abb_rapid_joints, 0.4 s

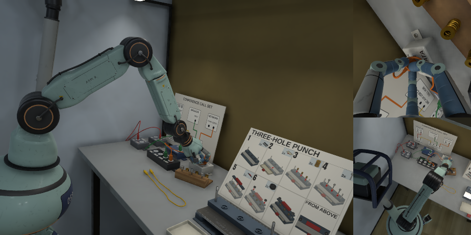R joints -16 42 104 -16 -20 -112, 607 218 62, 64 31 -70, -69 64 -34, 7, tips 0 -16 146, 1 1 139, -15 10 147. Torso joints 257. Base. Camera 242 -911 539, 19 95 -23, 98 -18 7
MoveAbsJ [-16.1,41.5,104.0,-16.3,-19.5,-112.1], vmax, fine, tool0;
g_MoveTo 6.8;
Set_thumb [0.0,-15.6,145.8];
Set_index [0.8,0.6,139.0];
Set_middle [-14.7,9.5,146.6];
Set_torso [257.2];
Set_base [0.0,0.0,0.0];

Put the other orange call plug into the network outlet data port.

MoveAbsJ [-16.1,41.6,104.0,-16.3,-19.5,-112.1], vmax, fine, tool0;
g_MoveTo 10.9;
Set_thumb [0.0,-17.1,144.8];
Set_index [3.8,2.6,139.0];
Set_middle [-15.8,9.5,145.6];
Set_base [-0.1,-0.2,0.0];
